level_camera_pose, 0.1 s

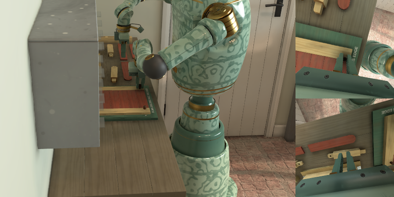R -92 752 2005, 0 100 0, 13 0 -99, 12. L -4 824 1801, -3 96 27, 99 0 12, 12. Base. Camera 867, 2 44 90, 100 -4 0
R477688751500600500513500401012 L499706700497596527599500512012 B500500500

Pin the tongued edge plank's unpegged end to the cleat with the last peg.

L499708700497596527599500512000
